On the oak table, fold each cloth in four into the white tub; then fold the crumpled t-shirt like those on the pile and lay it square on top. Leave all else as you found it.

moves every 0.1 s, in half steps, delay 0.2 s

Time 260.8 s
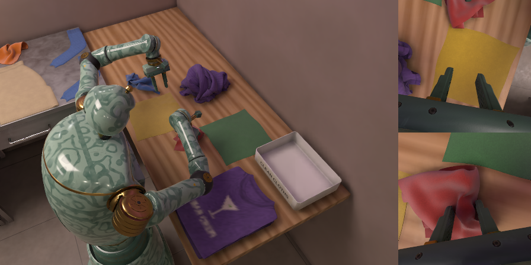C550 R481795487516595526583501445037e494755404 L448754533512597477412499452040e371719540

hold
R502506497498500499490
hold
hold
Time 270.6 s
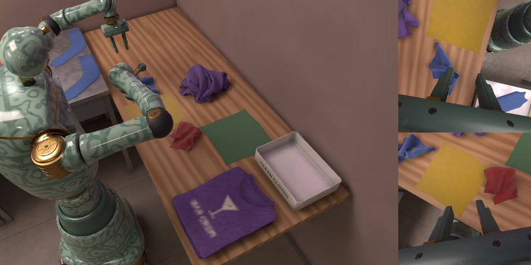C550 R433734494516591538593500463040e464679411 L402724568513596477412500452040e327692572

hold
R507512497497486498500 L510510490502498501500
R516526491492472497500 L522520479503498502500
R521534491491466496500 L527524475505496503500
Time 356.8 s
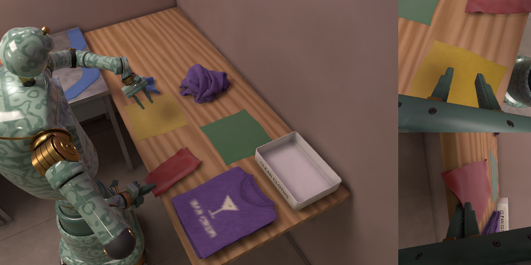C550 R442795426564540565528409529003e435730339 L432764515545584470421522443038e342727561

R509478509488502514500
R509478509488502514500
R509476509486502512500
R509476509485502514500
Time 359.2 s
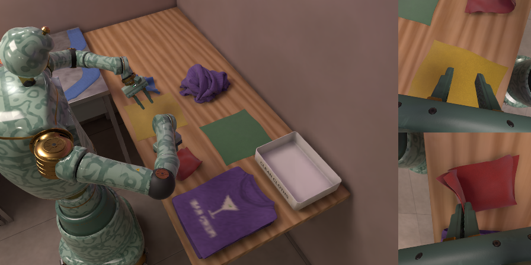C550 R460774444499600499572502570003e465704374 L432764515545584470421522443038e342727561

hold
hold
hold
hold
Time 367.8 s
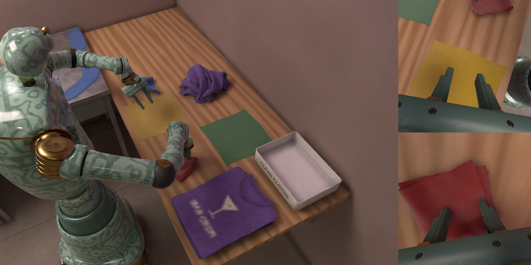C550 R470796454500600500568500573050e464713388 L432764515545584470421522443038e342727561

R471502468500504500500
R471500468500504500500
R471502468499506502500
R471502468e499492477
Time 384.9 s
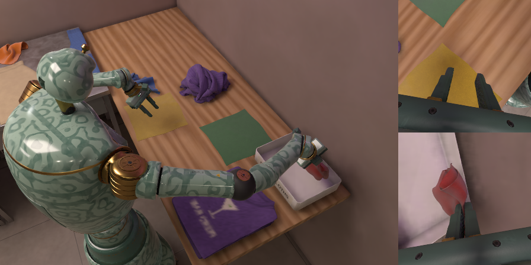C550 R608762431554580528571440537004e524702371 L441764504553584488446522419038e340728515

R489524495
R486520492e501500488
R486520492
R486516492
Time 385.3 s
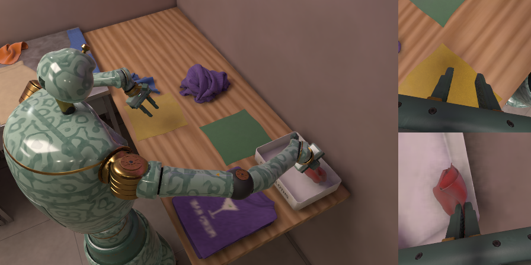C550 R608769432555579529570438536004e523705372 L441764504553584488446522419038e340728515

R482516490
R482516490
R482516490
R481514492
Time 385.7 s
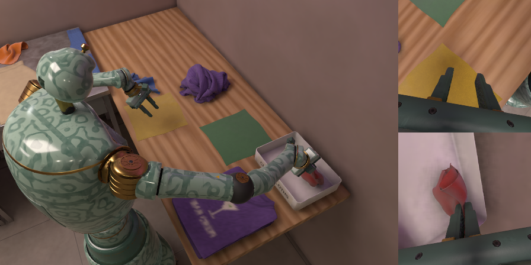C550 R604773430555579529570438536004e523706369 L441764504553584488446522419038e340727515

R482514490
R484516491498500503500
R486516492497500505500
R486514492497500505500
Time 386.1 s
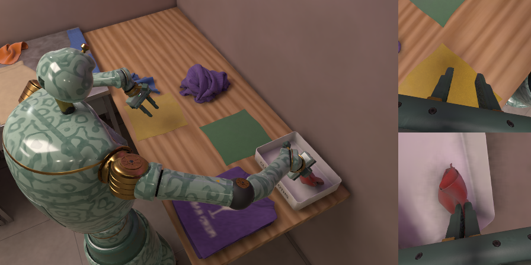C550 R600777428555579528570438536004e522706365 L441764504553584488446522419038e340727515

R486514492498500506500
R486514492498500506500
R486514492497500505500
R492510494498500503500
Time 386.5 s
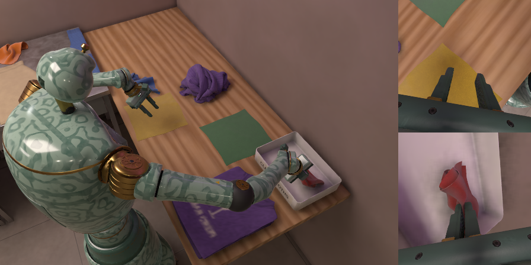C550 R597780427552581527572442537004e522707364 L441764504553584488446522419038e340727515

R497502498
hold
hold
hold
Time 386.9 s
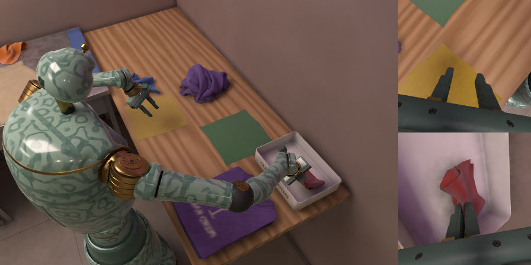C550 R596782426550583526574444538004e522707364 L441764504553584488446522419038e340727515

hold
hold
R501498498
hold
R500500500
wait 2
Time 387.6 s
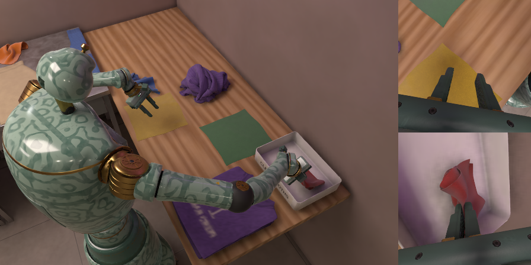C550 R596782425550583526574444538004e522707364 L441764504553584488446522419038e340727515

hold
R492502497498500503500
R486508492498500506500
R484510491497500508500
R484510491495500507500
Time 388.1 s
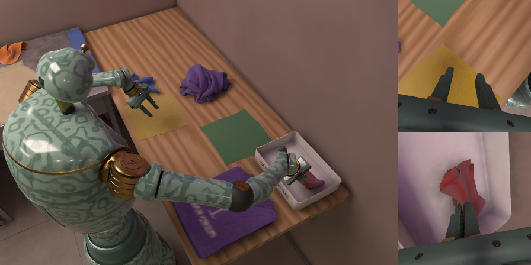C550 R596782426550583526574444538004e522707364 L441764504553584488446522419038e340727515

R484510491495500507500
R482510490497500508500
R481512492496500509500
R481514492495500511500
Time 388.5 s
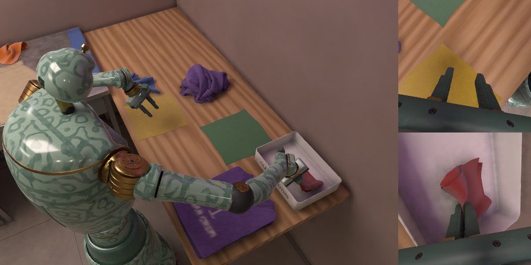C550 R592785424545586523577449540004e522707363 L441764504553584488446522419038e340727515

R481514492495500511500
R484512491495500511500
R489508495
hold
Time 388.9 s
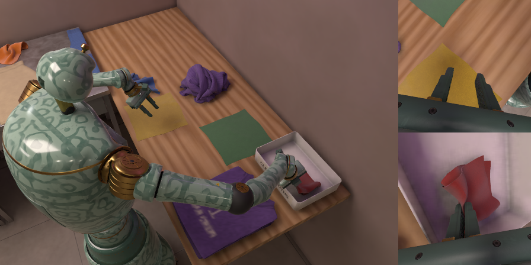C550 R589787422540590521580455541004e522708363 L441764504553584488446522419038e340727515

hold
hold
R500498497498500503518
R497498498495500507536
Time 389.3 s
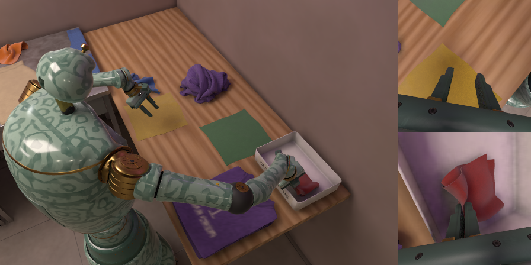C550 R587789421536591519581459542004e522708363 L441764504553584488446522419038e340727515

R492492497496500509500
R489484495497500508500
R492468494
R495456497500500500500
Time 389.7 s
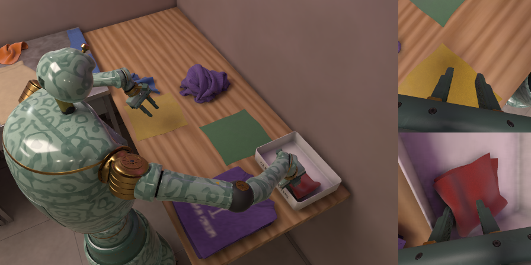C550 R586788421532593516583464543040e522708364 L441764504553584488446522419038e340727515

R497450498501500498500
R497448498502500497500e504470476
R497448498
R497454498501500498500
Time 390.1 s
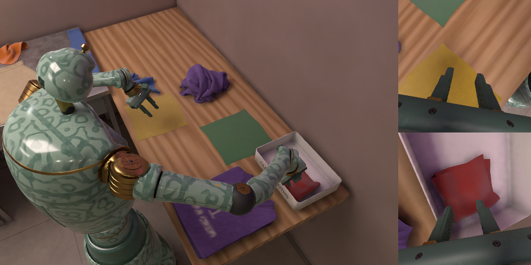C550 R585779420532593517583464543040e522704360 L441764504553584488446522419038e340727515

R498470499
hold
hold
hold
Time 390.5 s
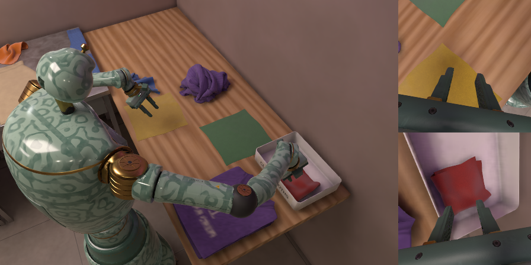C550 R585771420533593517582462543040e523699356 L440764504553584488446522419038e340727515

R473478510502494497495
R449456520502490494490
R438444525503488492500
R439450531503488495495
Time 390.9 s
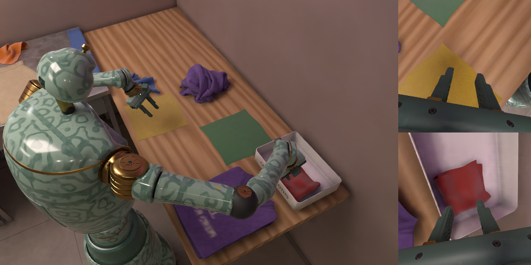C550 R581768421534592519581461544030e523698355 L441764504553584488446522419038e340727515

R441470546506488499500
R441490564506488502495
R440500572508488503500
R438502574508488503495
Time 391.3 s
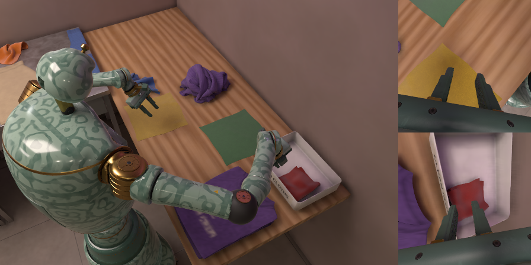C550 R569760429535590525576457550020e522695350 L440764504553584488446522419038e340727515

R440500572509486504500e508500537
R441500571508486506495e507502539
R441500571508488503500
R440502572508488503500
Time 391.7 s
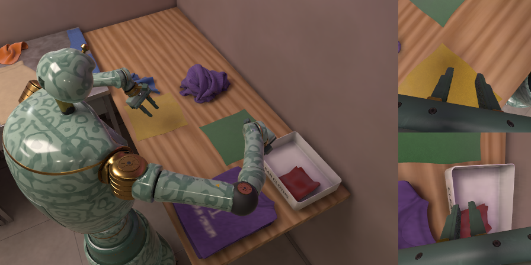C550 R556760445530590533572456554010e523696356 L441764504553584488446522419038e340727515

R440502572508486503500
R440502572508486503490
R441500571508488503500
R444500566508488503500
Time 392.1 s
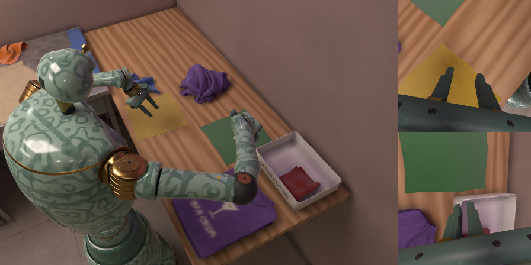C550 R544761460524588540568455558000e524699365 L440764504553584488446522419038e340728515

R464500541505492503500
hold
R497498500
hold
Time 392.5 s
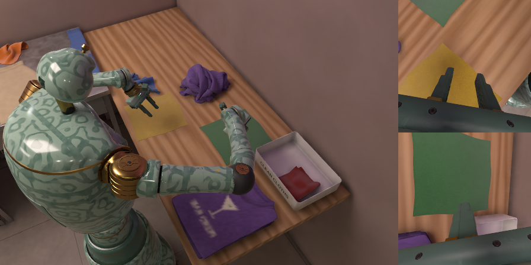C550 R534761471520587545565454561000e524701374 L440764504553584488446522419038e340728515

B500500499
B498504491
B493510476
B489518459
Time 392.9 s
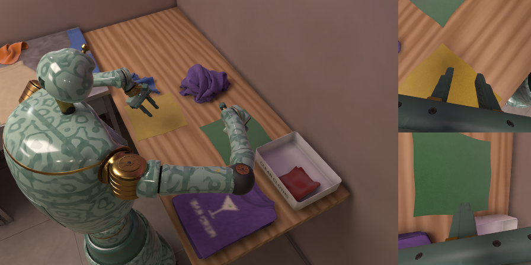C550 R534761471520587545565454561000e523701374 L441764504553584488446522419038e340728515

B486524445
B483529436
B482531431
B483530433
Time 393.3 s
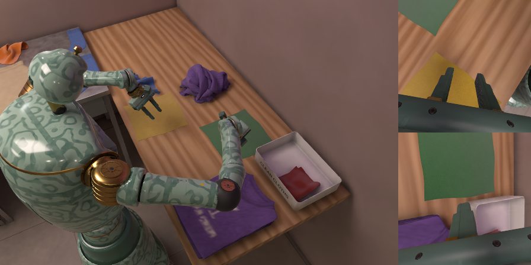C550 R533761453525587542572454552000e512701362 L445764498551584481436522427038e345728522

B484527439
B487522452
B491515466
B496507484
